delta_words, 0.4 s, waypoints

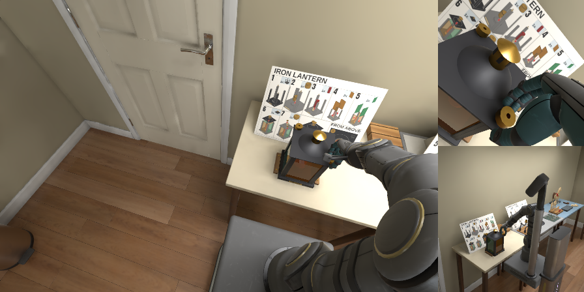R 359 550 317, -1 100 -1, 36 1 93, 33, tips 13 17 105, 20 62 105, 6 62 106. Base. Head 16 56. Camera 747, 0 83 56, 100 0 0

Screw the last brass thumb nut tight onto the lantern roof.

R right 1 up 1 away 2 tipaway 1 ccw 49 open 1t500500500i500500500m500500500 B500500500 E500500
